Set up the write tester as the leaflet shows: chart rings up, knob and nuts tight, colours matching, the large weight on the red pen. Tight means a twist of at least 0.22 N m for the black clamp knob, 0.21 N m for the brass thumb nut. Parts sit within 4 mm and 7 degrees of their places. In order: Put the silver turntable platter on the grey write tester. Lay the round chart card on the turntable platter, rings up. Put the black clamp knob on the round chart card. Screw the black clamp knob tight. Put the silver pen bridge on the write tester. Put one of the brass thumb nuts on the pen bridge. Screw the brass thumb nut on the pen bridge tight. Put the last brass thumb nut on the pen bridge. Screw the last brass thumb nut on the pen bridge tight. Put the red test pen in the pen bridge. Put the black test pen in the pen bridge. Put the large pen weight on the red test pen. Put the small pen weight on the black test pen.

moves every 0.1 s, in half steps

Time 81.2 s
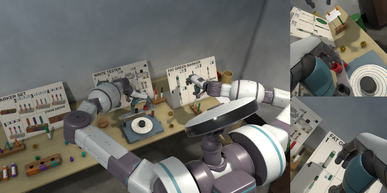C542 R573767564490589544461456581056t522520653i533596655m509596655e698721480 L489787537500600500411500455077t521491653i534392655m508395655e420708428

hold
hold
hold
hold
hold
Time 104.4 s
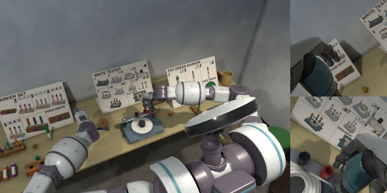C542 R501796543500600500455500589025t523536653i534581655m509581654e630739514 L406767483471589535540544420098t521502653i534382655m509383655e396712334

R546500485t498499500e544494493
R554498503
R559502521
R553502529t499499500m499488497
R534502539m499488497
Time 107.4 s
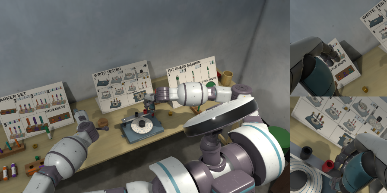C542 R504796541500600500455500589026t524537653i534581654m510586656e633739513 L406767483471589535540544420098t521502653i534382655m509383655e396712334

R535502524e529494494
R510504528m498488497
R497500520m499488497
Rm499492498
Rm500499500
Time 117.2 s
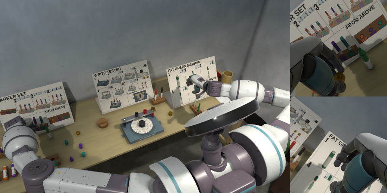C542 R573767565490589544461456581038t522529654i534587655m509588655e698721480 L327793489498600503535503406019t521461653i533421655m509422654e395715369

L579424517514500509500e493454427
L595444522515498510500
L606462526517498511500
L613480526518498513500
L615488526518498513500
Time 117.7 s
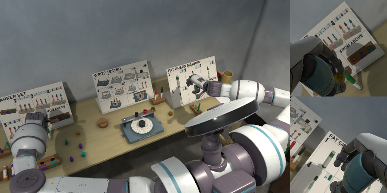C542 R573767565490589544461456581038t522529654i534587655m509588655e698721480 L351780494487598516535519408019t521461653i533421655m509422654e394708354

L614490528517498511500e500504475
L614492528516500510500
L614494528514500509500
L613498526510498506500
L612496529506498503500e500508525
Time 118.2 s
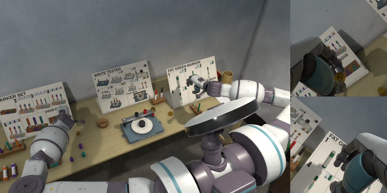C542 R573767565490589544461456581038t522529654i534587655m509588655e698721480 L379777501478594528534534412019t521461653i533421655m509422654e394711351

L611498530504498503500e500502538
L612500532500498500500t500490497m500504498e501502549
L613502531496498497500e502502555
R500498500 L612502532493498495500e504498563
L611508530491498491500e508494575
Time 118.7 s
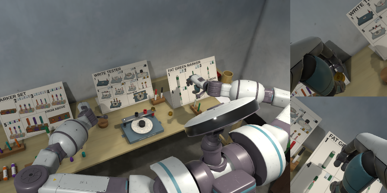C542 R573767565490589544461456581038t522529654i534587655m509588655e698721480 L407778509478594527537533413019t521461653i533421655m509422654e395712363

L610508533487498489500e510492579
L610508533484498486500e513490586
L610510533483498484500e519490592
L610510533483498484500e521488588
L608508534483498484500e528490592
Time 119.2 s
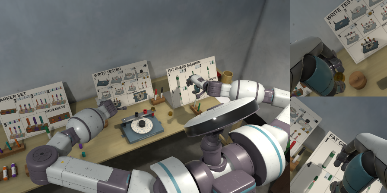C542 R573767565490589544461456581038t522529654i534587655m509588655e698721480 L436780516489598514541517411019t521461653i533421655m509422654e398710384

L608508534481498485500e530492592
L599516529484498486500e532498587
L585522523485498488500e529502573
L557522518491500491500e522506550
L529526508495500496500e511510526
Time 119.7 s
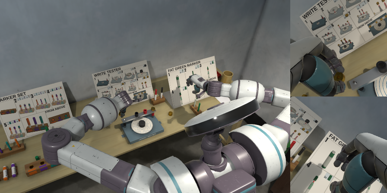C542 R573767565490589544461456581038t522529654i534587655m509588655e698721480 L459785523500600500544500410019t521461653i533421655m509422654e406709404

L507522501
L500510500
hold
hold
hold
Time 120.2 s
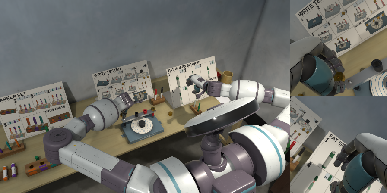C542 R573767565490589544461456581038t522529654i534587655m509588655e698721480 L460788523501600500544500410019t521461653i533421655m509422654e406711405

L500502500
L502504499
L504508500501500497500
L505508502
L505510502501500497500
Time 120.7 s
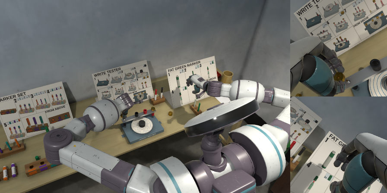C542 R573767565490589544461456581038t522529654i534587655m509588655e698721480 L461789523502600500544499410019t521461653i533421655m509422654e406712405

L505508502
L506510499502500499500
L504510500502500499500
L504510500501500497500
L505510502501500497500
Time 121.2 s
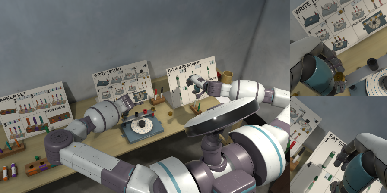C542 R573767565490589544461456581038t522529654i534587655m509588655e698721480 L462792523503600501544500410019t521461653i533421655m509422654e406714405

L504510500
L502512499
L500510500
L500512500
L500510500
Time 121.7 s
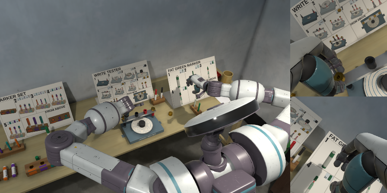C542 R573767565490589544461456581038t522529654i534587655m509588655e698721480 L463794523504600501544500410019t521461653i533421655m509422654e406715406

L500510500
L500506500
L500504500
hold
Lt502491497i500505498m500504499
hold
L513504500498500501500t501495499i500503499m500502500e506496512
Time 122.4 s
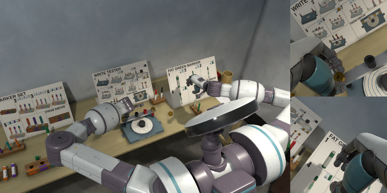C542 R573767565490589544461456581038t522529654i534587655m509588655e698721480 L463795523504600501544500410019t521461653i534422654m509422654e406716406

L538502500496500505500t500500501i499500500m499500500e517494532
L547502512497502506500i499499501m500500499e523492544
L536504531t500502500m500503498
L502502533t500502500i500498500m501505498
L473496521t500504500i500498500m500500499
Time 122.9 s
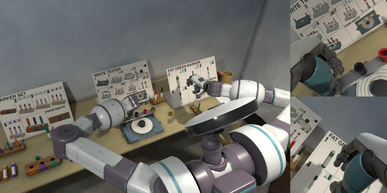C542 R573767565490589544461456581038t522529654i534587655m509588655e698721480 L468796529500600500543499410021t521462653i533421655m509420654e411715413

L453498500m500499501
L443500482e481494465
L442502472
L448502466
L471504466t490489498
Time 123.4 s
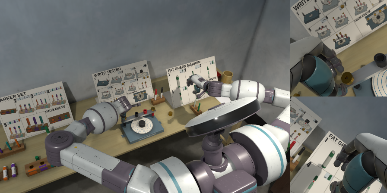C542 R573767565490589544461456581038t522529654i534587655m509588655e698721480 L456796523501600500544500410028t521467654i533419655m509419655e406715405

L506502465t497495499
L534500475t500499500
L551498494t502501500e509496522
L558500512i501502499e520496542
L563502526i501509498e525500552
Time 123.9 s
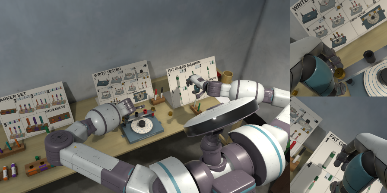C542 R573767565490589544461456581038t522529654i534587655m509588655e698721480 L464796521500600500544500410032t521465653i534412656m508415656e406715405

L547500534i500513497e525502548
L530502541m501507498e521502541
L496498536i500501500m500509497
L471500522i500498501m500503499
L452500503m499500500
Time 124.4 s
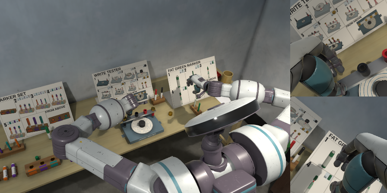C542 R573767565490589544461456581038t522529654i534587655m509588655e698721480 L466796529500600499543499410025t522466653i534420654m509420654e410715413

L444500484m500499500
L444500471i500499500m500499500e476494454
L447502464t491495499
L468502465t490489498
L506504463t497494499
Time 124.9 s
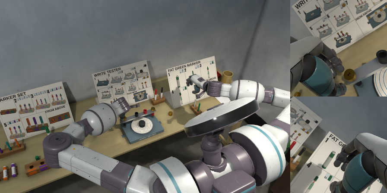C542 R572767565490589544461456581038t522529654i534587655m509588655e698721480 L456796521501600500543500410026t520465653i534419655m509419654e405715403

L534500475t500499500
L552498495t502501500e509496522
L559498514
L563500526i500509498
L547500534i499513498
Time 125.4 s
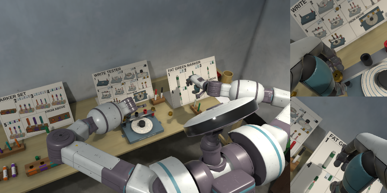C542 R572767565490589544461456581038t522529654i534587655m509588655e698721480 L466795523500600500544500410030t521465653i534418655m508411656e407715408

L529502542m501507499
L496502536i500501500m501509498e515498524
L471500522i500498500m500503499
L454500502m499500500
L443504482m500499500
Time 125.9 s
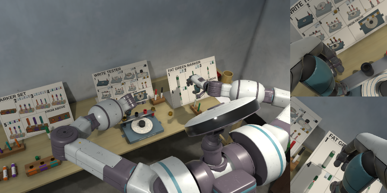C542 R573767565490589544461456581038t522529654i534587655m509588655e698721480 L464795528501600500543499410027t528467654i534420654m509420654e410715412

L444502471
L447504464e476494454
L467504463t490490498
L504502464t495493499
L534498475t499498500
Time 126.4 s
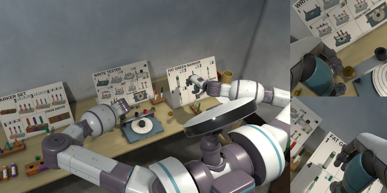C542 R572767565490589544461456581038t522529654i534587655m509588655e698721480 L457796519501600500543500410024t520464653i534419654m509419654e405715402

L552498495t501501500
L559500514i500502500e520498542
L563502526t501501500i500509499
L547500534i500512498
L530502541
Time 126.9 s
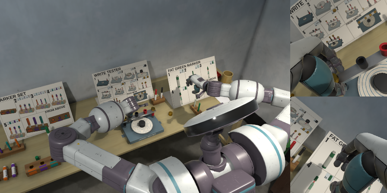C542 R573767565490589544461456581038t522529654i534587655m509588655e698721480 L468796525500600500543500410027t521465653i534420654m510415655e409715410

L496500536i500501500m500509498
L470500520i500498500m500503499
L453502500m499500500e490494481
L444502484i500499500e482492466
L443500473m500499501e477494456
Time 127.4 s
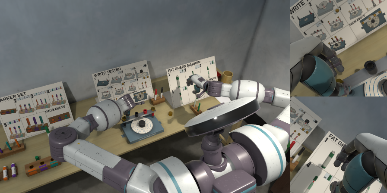C542 R573767565490589544461456581038t522529654i534587655m509588655e698721479 L462795527501600500543499410033t530473654i534419654m509419654e409715410

L448502466e475498452
L468500465t490489498
L504500464
L534500475t500499500
L554500495
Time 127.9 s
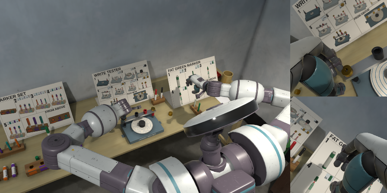C542 R572767565490589544461456581038t522529654i534587655m509588655e698721480 L459796519500600500544500410027t520464653i533414655m509419655e404715402

L559500514e520498542
L563502526i500509499
L547500534i499512498
L530502541m500507498
L496500536i500501500m500508497
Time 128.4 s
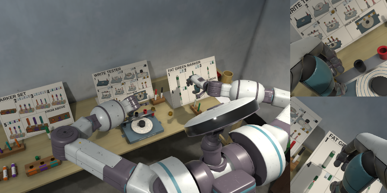C542 R573767565490589544461456581038t522529654i534587655m509588655e698721480 L469796527500600500543499410025t521465653i533421654m509418655e410716412

L470500520i500498500
L453502500m500500499e490494481
L444502484m500499500e481492465
L443500473m500499501e477494456
L447504464e475498452
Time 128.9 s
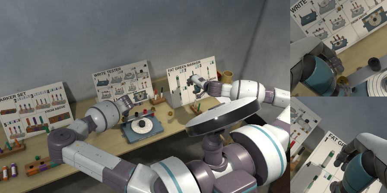C542 R574767565490589544461456581038t522529654i534587655m509588655e698721479 L459796525501600500543499410034t526473654i533419654m509419654e408715408

L467504463t490490498
L504500464t496494499
L534498475t499499500
L552498495t501501500
L546500514
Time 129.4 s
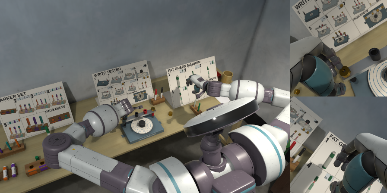C542 R572767565490589544461456581038t522529654i534587655m509588655e698721480 L461795520500600500544500410031t520465653i534409656m509419655e405715403

L526502527i501509499e514494531
L503502523i500512498e510494519
Li499509499
Li499502500
Li500498501
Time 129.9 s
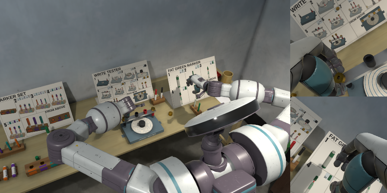C542 R573767565490589544461456581038t522529654i534587655m509588655e698721480 L463796523501600500543500410025t521465653i533421655m509419655e407715407

Li500498500
L512500501i500498500
L537500501
L544500511
L528502528
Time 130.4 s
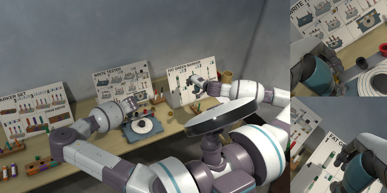C542 R573767565490589544461456581038t522529654i534587655m509588655e698721480 L468796525501600500543500410028t521466653i534418655m509415656e409716410

L497502533m500506498
L471500522e502494504
L451500501m500500499e487490480
L443500482m500499500
L444500471t496498500
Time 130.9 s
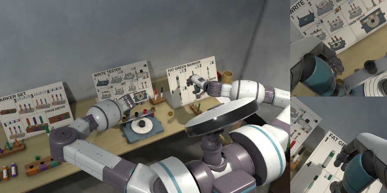C542 R573767565490589544461456581038t522529654i534587655m509588655e698721480 L462796527501600500543499410034t529473654i534418655m509419654e409715410

L448500466
L468502465t491489498
L504502464t497494499e490496476
L534500475t500499500e499496498
L552498495e513498525
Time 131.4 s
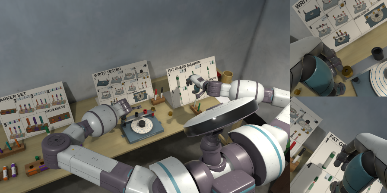C542 R572767565490589544461456581038t522529654i534587655m509588655e698721480 L459796519500600500544500410028t520464653i533413656m509419654e405715402

L558500512t502501500i500502499e519500540
L563500526t501501500i500510498
L546504532i500512498
L529502542i500507499m500508499
L496500536i500501500m500509498
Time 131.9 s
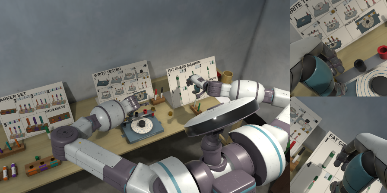C542 R573767565490589544461456581038t522529654i534587655m509588655e698721480 L469796527500600500543499410025t521465653i534421654m509418655e410716412

L471500522i500498500m500504499
L453500500i500497501m500500499e490494481
L444502484m500499500e481492465
L445500472
L447504464t491495499m500499501
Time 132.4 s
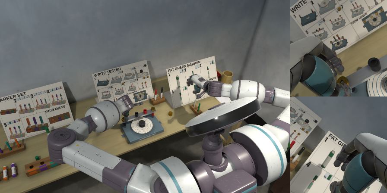C542 R574767565490589544461456581038t522529654i534587655m509588655e698721479 L459795525501600500543499410034t527473654i534418655m509419654e408715408

L467504463t490490498
L504502464t495493499
L534500475t499499500
L551498494e510496524
L546500514t502501500
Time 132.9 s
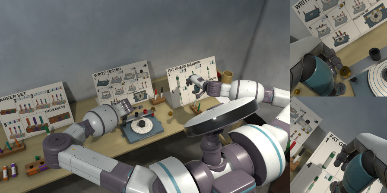C542 R572767565490589544461456581038t522529654i534587655m509588655e698721480 L461796519500600500544500410030t520465653i533409656m509419655e405715403

L527502526i500509498
L506500524i500513497
L498498513i499509497
Li500505498
Lt500501500i500500501
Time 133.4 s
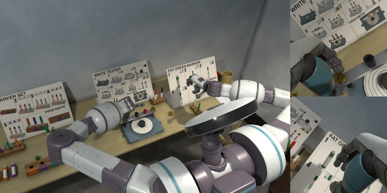C542 R573767565490589544461456581038t522529654i534587655m509588655e698721480 L463796523501600500543499410024t521465653i534421653m509418655e407715407

Li500499501
Lt500498500i500496501m500504500
Lt500494500m500506499
Lt500491500
Lt500498500i500502500m500502499
Lt501490497i499507499m500506498
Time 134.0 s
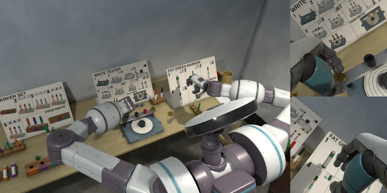C542 R573767565490589544461456581038t522529654i534587655m509588655e698721480 L463796523501600500543500410022t521462654i534418655m509421655e407715407

Lt502482493i498511497m499510495
Lt503477492i498511497m499512495
Lt502479493
L500498500500508500500t502481494i499509498m500510497
L498498501500522500500t503478493i499510497m500511496
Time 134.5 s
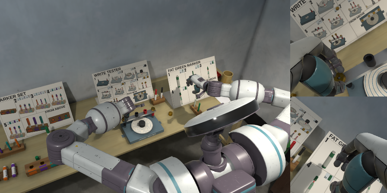C542 R573767565490589544461456581038t522529654i534587655m509588655e698721480 L463796523501600500542499409018t521461652i533422654m509423654e407715407

L498498501500534500500t503480493i499509497
L500500500500538500500t502482495i499508498m500509497e488490477
L500500500500540500500t500482495m500508497
L503500501500540500500t498482495
L502500499499540498500t497480493i499510497m500509496
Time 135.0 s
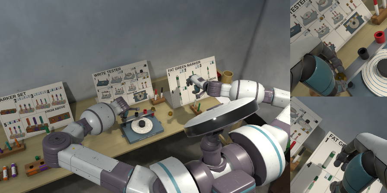C542 R573767565490589544461456581038t522529654i534587655m509588655e698721480 L462796523500600499511499401017t525460653i534421654m509424654e405714402

L500500500499540498500t497477492i498511497m499510496e495488487
L500500500501540497500t497475491i498513496m499511495
L503500501502540499500t496475491
L502502499500536500500
L503500501499526498500t494476491
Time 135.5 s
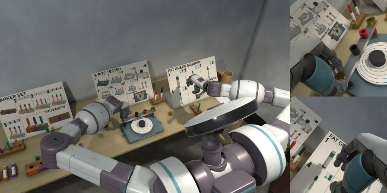C542 R573767565490589544461456581038t522529654i534587655m509588655e698721480 L462796523500600500477500403016t526460653i533421655m508426654e404712400

L503500501499518498500
L502500499500514500500e500494500
L502500499500514500500
L503500501500514500500t492476491m501509496
L503500501499514498500
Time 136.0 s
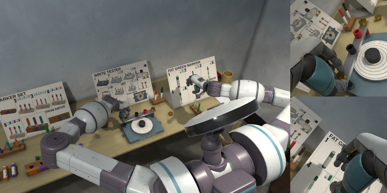C542 R573767565490589544461456581038t522529654i534587655m509588655e698721480 L462796523500600500465500406016t527459653i534421655m507426654e404711400

L500500500500498500500
Lt490476491
hold
hold
hold
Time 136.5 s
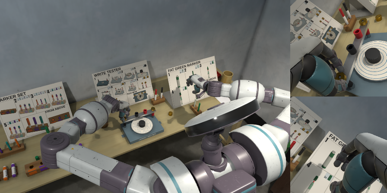C542 R573767565490589544461456581038t522529654i534587655m509588655e698721480 L462796523500600500467500406016t526460653i534421655m508425654e404711400

R500490500t500504500i500498500m500498500 Lt495483494i499510497m500507497
R500476500t500502500 L500498500t498495498i500503499m500502499
R498452501t500507498i500497499m500497499 L500490500t500501500i500499500m500499500
R495432503t500502500i500499500m500499500 L500474500
R483414511496496502500t500501500 L499446498t499501500i499500500m500499500
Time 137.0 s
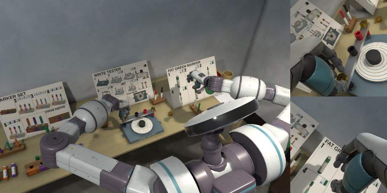C542 R572757565490589544461456581030t522534653i533585654m509585654e698719480 L462792524500600500466500406019t526461653i534419655m508424654e404711400

R468410521494494501500t500505499i500497500m500497499 L495428494503498501500t499502500i500498500m500497500e493468483
R455428530491492500500t501513497i499493499m500493498e462482540 L475424479510488502500t498506500i500495500m500492500e483464455
R450454533491490500500t500499500i500498500m500498500 L452432464518480504500t497509500i500492500m501490500
R458476527494492501500t500501500i500499500m500499500 L436448452522474504500t497508500i500495500m501492500
R470488516496496502500t499492502i501502501m500502502 L433464445523472506500i500498500
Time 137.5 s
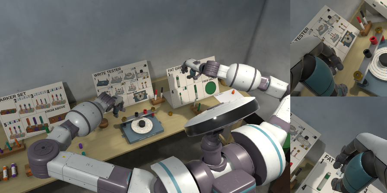C542 R562744572486592537455461581023t522538652i533581654m509581654e690716488 L452776516497599512480511403036t523470653i534412655m509414654e399705385

R480494513496496502500m500501501 L432472443525470505500
R479494516496496500500 L432474443526468507500t499501501e481520395
R464496526491492500500 L427478443523468506500e487520403
R445494538488490502500 L422480442522466507500t499500500e492518407
R429500551480486501500 L416490438518464504500
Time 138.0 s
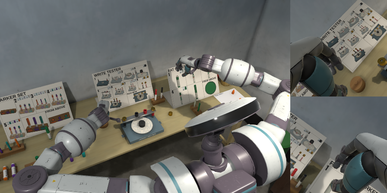C542 R552743578483594528451467581028t521534653i534582655m509582655e682715495 L433770502485594530507531405038t522471653i534413655m509413654e395710359

R418496559474484502500 L416488438518464504500
R418502559469482501500e403488560 L412492435515464503500
R425510555466482500500e398490556 L415496436513464502500
R430518552467484502500e397496549 L426498444510468502500
R435532548469484501500 L438496456507474501500
